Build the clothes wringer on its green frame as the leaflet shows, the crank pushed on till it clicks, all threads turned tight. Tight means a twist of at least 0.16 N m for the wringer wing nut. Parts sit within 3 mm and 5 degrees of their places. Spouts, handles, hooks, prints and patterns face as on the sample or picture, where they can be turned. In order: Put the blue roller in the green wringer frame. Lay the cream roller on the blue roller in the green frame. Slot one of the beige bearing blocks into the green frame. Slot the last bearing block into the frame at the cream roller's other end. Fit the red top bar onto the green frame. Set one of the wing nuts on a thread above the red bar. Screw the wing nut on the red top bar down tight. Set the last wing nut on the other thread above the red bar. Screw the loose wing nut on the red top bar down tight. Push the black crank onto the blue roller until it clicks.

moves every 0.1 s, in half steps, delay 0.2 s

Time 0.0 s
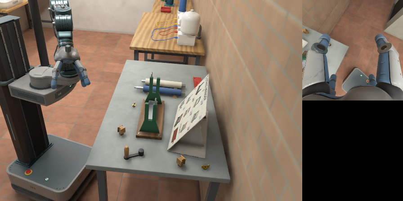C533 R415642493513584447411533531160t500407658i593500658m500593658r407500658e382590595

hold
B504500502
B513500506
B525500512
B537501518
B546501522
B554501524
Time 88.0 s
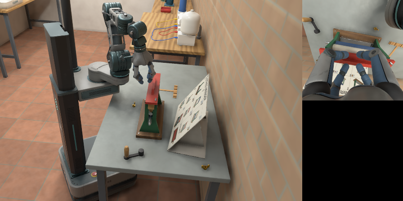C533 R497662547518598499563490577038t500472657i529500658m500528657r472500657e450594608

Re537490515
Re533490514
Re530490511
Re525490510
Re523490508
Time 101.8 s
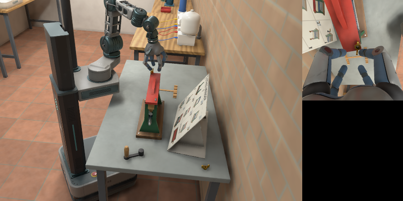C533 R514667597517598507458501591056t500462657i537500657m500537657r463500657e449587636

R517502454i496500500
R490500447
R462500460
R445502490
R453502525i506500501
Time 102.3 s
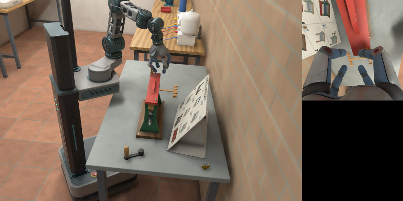C533 R519667589517598507458501591056t500462657i533500657m500537657r463500657e456589630

R474502550i506500501
R508502554i506500501
R536500542
R553500511
R552502478i496500499
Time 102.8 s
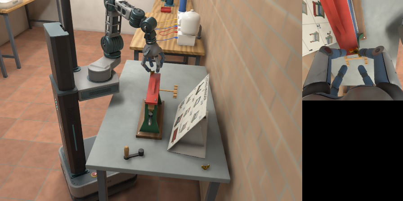C533 R511667595518598507458501591056t500462657i540500658m500537657r463500657e448587636

R527502453i494500499
R496500441
R467500455i496500500
R447502481
R449502518i504500501
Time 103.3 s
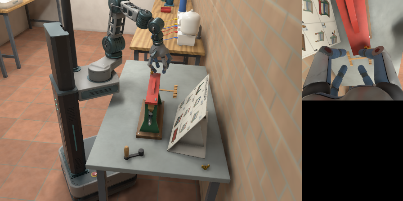C533 R520668592517598507458500591056t500462657i537500657m500537657r463500657e456588630

R467502546i506500501
R500502554i506500501
R531500547i504500501
R552500517
R554500483i497500500
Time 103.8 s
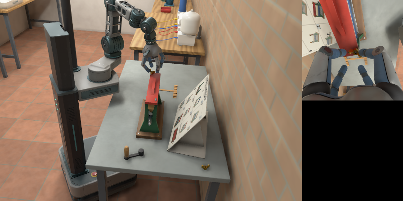C533 R511668594518598507458501591056t500462657i539500658m500537657r463500657e449587636

R532500456i495500499
R506500438i495500499
R472500452i495500499
R448502475
R445502513i504500501
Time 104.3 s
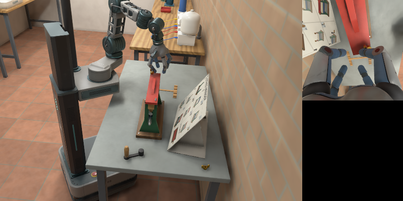C533 R520668590517598507458500591056t500462657i536500657m500537657r463500657e456588631

R461502541i505500501
R496502553i506500501
R526500549i504500501
R549500522
R556502491i498500500
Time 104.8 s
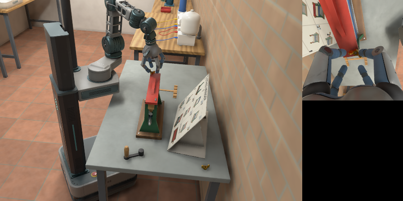C533 R511668594518598507458501591056t500462657i539500658m500537657r463500657e449587636

R538502463502500499500i495500499
R513500441i495500499
R480500447i496500499
R454502467e479500499
R445502504
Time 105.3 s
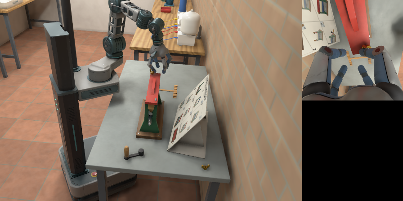C533 R520668591517598508458500591056t500462657i536500657m500537657r463500657e456588631

R456500535i505500502
R486500549i505500502
R513500548i504500501
R530500533
R537500515
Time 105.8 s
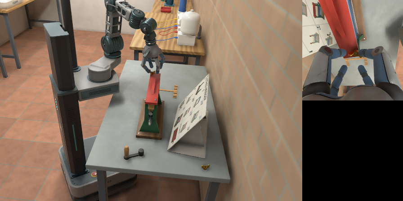C533 R510668592518598508458500591056t500462657i537500657m500537657r463500657e449587635

R533500499i496500499
R529502494i491500499
R528502488i487500498
R527502484i483500497
Ri479500496
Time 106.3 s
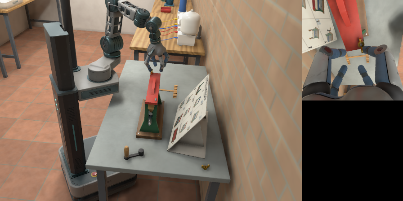C533 R516668597516598508458499591056t500462657i550500659m500537657r463500657e452588634

Ri476500496
R519502485i474500495
Ri472500494
R517500487i470500493
R501500489i468500492
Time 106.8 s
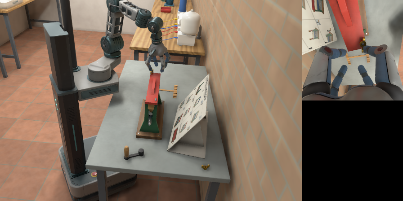C533 R517668597514599509460498592056t500462657i550500659m500537657r463500657e454588633

R486496493i467500491
R481474497i469500490
R488450501i473500490
R514438498493498498500i481500492
R540440493490500501500i506500502
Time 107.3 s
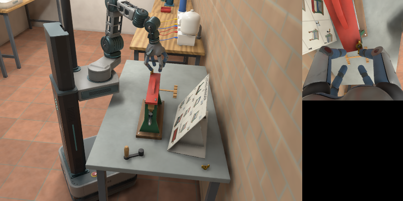C533 R514666597516598508459499591056t500462657i533500657m500537657r463500657e450587635

R557452495490500501500i519500506
R561468496490500501500i519500506
R555478496490502501500i513500504
R545482496492502500500
R526490497
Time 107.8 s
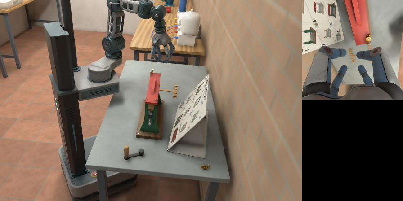C533 R524653596517599500459507591056t500462657i531500655m500537657r463500657e454587635

R508498498498500499500
R499500498
hold
hold
R500500500 B498500502
